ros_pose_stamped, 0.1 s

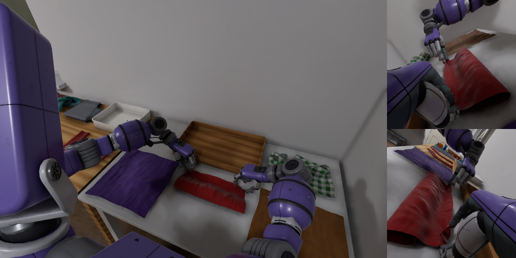R 581 -259 805, 1 26 -96, 16 95 26, 21, tips 15 22 124, 15 72 125, 7 43 74, -10 40 66. L 581 -23 805, -16 -25 -95, -7 97 -24, 0, tips 16 -39 121, 17 -56 122, 7 -44 71, -10 -41 62. Base. Camera 72 -302 1468, 71 34 -61, 41 -91 -3
right_pose: {position: {x: 0.5815, y: -0.2586, z: 0.8051}, orientation: {x: -0.082, y: -0.988, z: -0.134, w: 0.005}}
right_gripper: {position: 0.0208}
right_thumb: {thumb_x: 0.0151, thumb_y: 0.0218, thumb_z: 0.1244}
right_index: {index_x: 0.0151, index_y: 0.0719, index_z: 0.1252}
right_middle: {middle_x: 0.0065, middle_y: 0.0434, middle_z: 0.0739}
right_ring: {ring_x: -0.0099, ring_y: 0.0400, ring_z: 0.0659}
left_pose: {position: {x: 0.5815, y: -0.0233, z: 0.8047}, orientation: {x: 0.023, y: -0.988, z: 0.126, w: 0.085}}
left_gripper: {position: 0.0000}
left_thumb: {thumb_x: 0.0163, thumb_y: -0.0388, thumb_z: 0.1208}
left_index: {index_x: 0.0172, index_y: -0.0558, index_z: 0.1215}
left_middle: {middle_x: 0.0067, middle_y: -0.0438, middle_z: 0.0708}
left_ring: {ring_x: -0.0099, ring_y: -0.0407, ring_z: 0.0624}
base: {forward: 0.0000, left: 0.0000, turn_left: 0.000}

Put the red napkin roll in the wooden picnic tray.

right_pose: {position: {x: 0.5815, y: -0.2587, z: 0.8061}, orientation: {x: -0.082, y: -0.988, z: -0.129, w: 0.005}}
right_thumb: {thumb_x: 0.0149, thumb_y: 0.0212, thumb_z: 0.1238}
right_index: {index_x: 0.0149, index_y: 0.0722, index_z: 0.1258}
right_middle: {middle_x: 0.0065, middle_y: 0.0434, middle_z: 0.0738}
right_ring: {ring_x: -0.0099, ring_y: 0.0403, ring_z: 0.0654}
left_pose: {position: {x: 0.5816, y: -0.0232, z: 0.8056}, orientation: {x: 0.023, y: -0.989, z: 0.121, w: 0.081}}
left_gripper: {position: 0.0028}
left_thumb: {thumb_x: 0.0153, thumb_y: -0.0338, thumb_z: 0.1228}
left_index: {index_x: 0.0152, index_y: -0.0608, index_z: 0.1235}
left_middle: {middle_x: 0.0067, middle_y: -0.0437, middle_z: 0.0686}
left_ring: {ring_x: -0.0099, ring_y: -0.0406, ring_z: 0.0601}
base: {forward: 0.0002, left: 0.0000, turn_left: 0.000}
